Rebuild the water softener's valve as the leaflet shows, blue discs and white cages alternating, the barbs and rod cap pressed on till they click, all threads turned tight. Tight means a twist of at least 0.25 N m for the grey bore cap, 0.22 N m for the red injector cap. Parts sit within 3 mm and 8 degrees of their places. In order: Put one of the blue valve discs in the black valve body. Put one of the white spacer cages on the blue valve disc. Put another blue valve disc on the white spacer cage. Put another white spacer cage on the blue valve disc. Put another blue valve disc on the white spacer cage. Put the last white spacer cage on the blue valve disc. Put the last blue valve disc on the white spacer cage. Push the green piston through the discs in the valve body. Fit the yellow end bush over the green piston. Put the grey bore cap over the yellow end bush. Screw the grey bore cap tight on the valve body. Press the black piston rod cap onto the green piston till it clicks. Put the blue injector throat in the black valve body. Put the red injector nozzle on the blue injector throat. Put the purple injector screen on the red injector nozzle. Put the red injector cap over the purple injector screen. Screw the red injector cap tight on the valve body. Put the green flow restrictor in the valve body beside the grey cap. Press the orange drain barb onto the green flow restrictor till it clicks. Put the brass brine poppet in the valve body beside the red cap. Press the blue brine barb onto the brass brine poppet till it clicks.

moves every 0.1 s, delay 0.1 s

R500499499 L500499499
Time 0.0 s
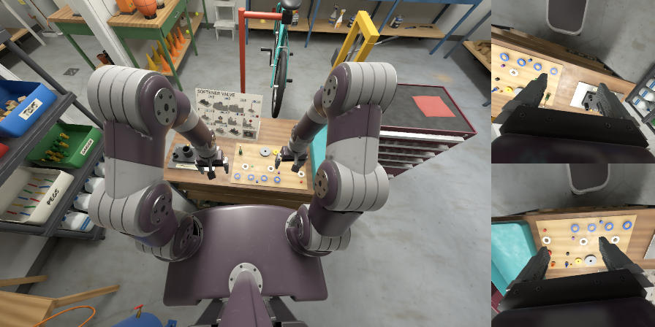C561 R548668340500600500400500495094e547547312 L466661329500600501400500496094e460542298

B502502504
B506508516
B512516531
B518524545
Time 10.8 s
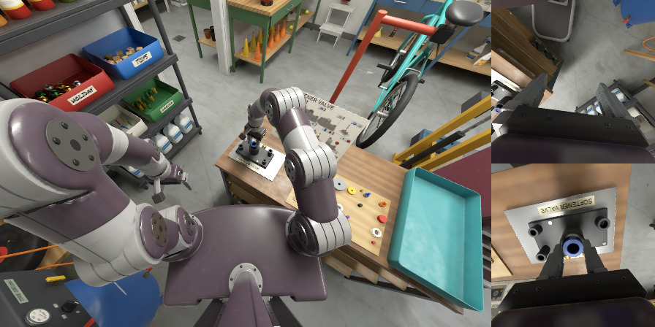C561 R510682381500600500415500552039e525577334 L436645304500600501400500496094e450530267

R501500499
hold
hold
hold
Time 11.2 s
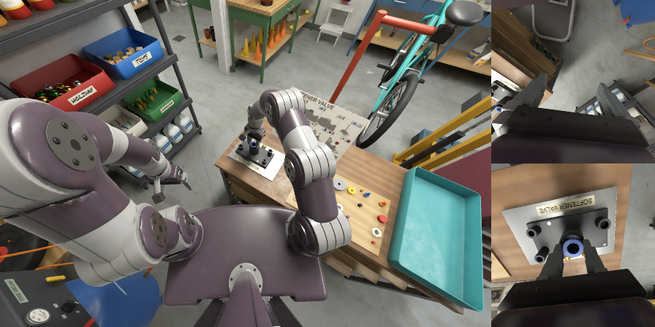C561 R510683382500600500415500552039e525577334 L436645305500600500400500496094e450530267

hold
R501499499
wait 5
R503502500
R504504501
R504506501
R502505500
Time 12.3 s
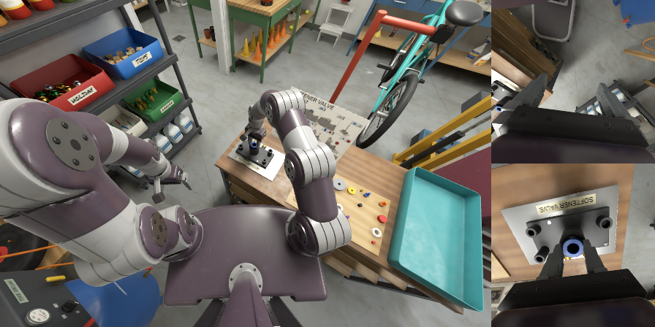C561 R511684382500600500415500552039e525578335 L436645305500600500400500496094e450530267

R501503499
hold
hold
hold
R500499499500500500510
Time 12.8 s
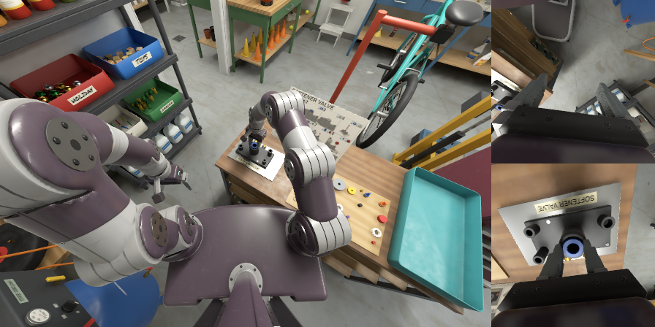C561 R512686382500600500415500552039e525579335 L436645304500600500400500496094e450530267

hold
hold
R501499499
hold
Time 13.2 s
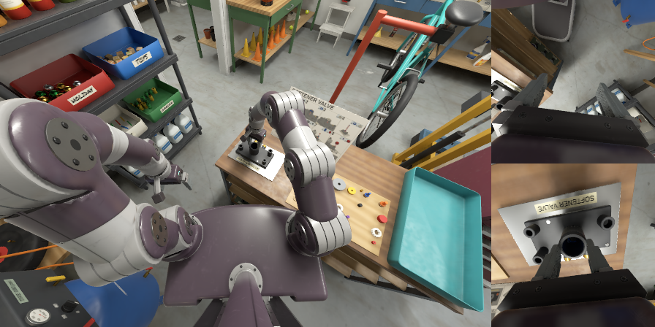C561 R512686382500600500415500552049e525579335 L436645305500600500400500496094e450530267

hold
hold
R500493499
R501487498500500500503
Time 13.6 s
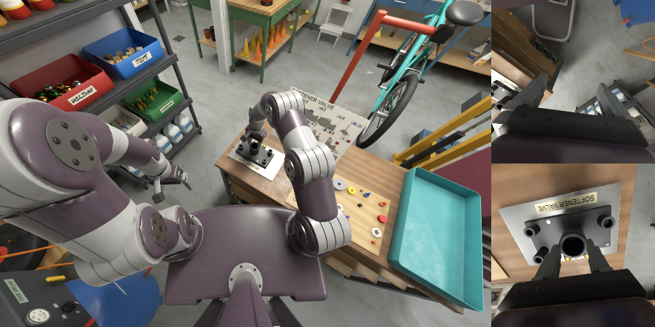C561 R512685382500600500415500552049e525579335 L436645304500600500400500496094e450530267

R504484496500501500500
R508484493500502500500
R515489487500503500500
R524495481500504500500 L501499499
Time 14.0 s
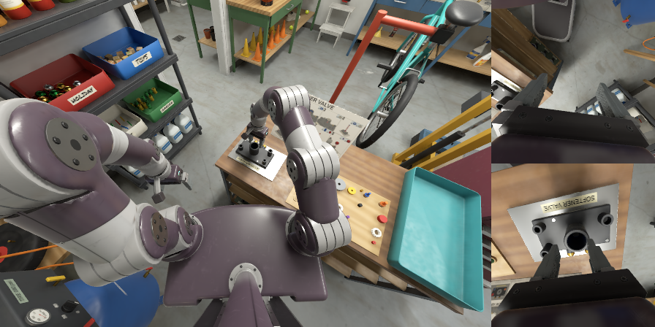C561 R515679379500600500416500554052e528572332 L436645304500600500400500496094e450530267

R534499472500507500500
R542501465500509500500
R547503461500510499500
R548505460499510499500
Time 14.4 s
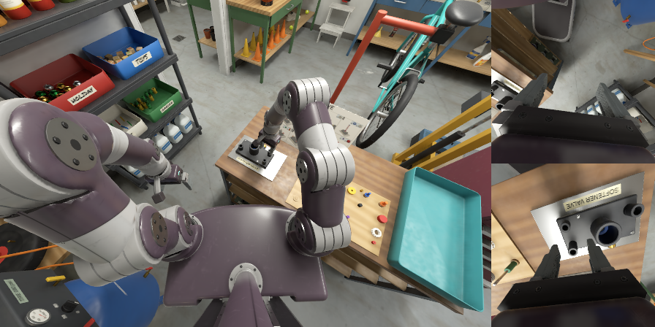C561 R532680366500600501423499564052e537564328 L436645305500600500400500496094e450530267

R548508460499510499500
R548510460499511499500
R548512460499511499500
R547514461500510499500
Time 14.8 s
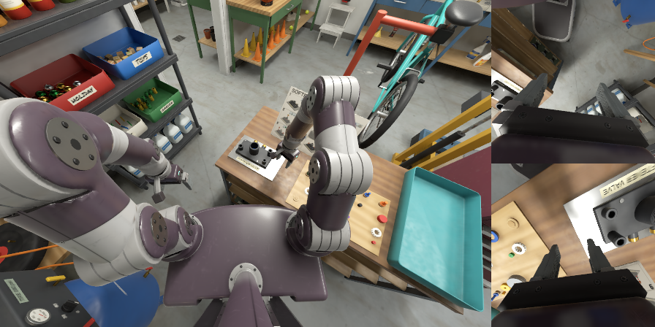C561 R552684350500600500434500575052e550562325 L436645305500600500400500496094e449530268

R547516461500510499500
R546516461500510499500
R545515462499510499500
R542515465499509500500e545512495 Le500501500
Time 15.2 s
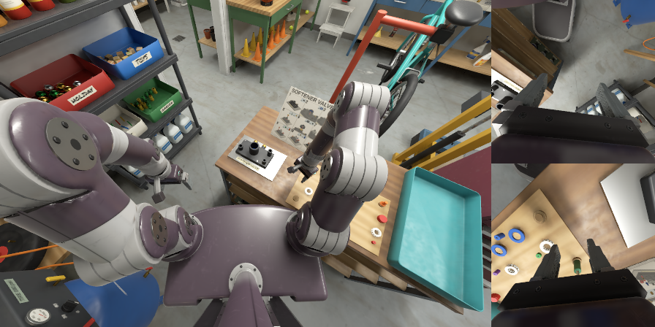C561 R572691334500600500446500584052e567566323 L435645305500600501400500496094e449530268

R533516473500507500500e539514498 Le500501500
R524517483500505500500
R514516491500503499500
R504514496
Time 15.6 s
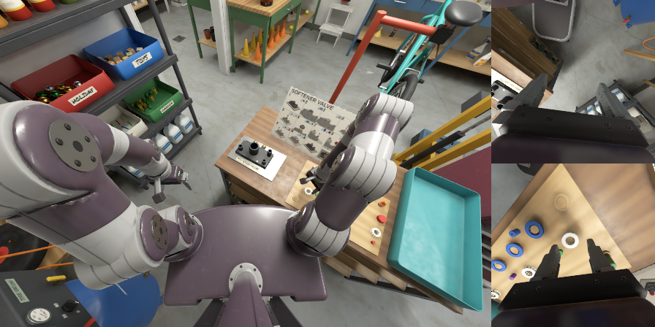C561 R582699325499600500452500588052e579571322 L435646305500600501400500496094e449531268

R500508499
hold
hold
hold
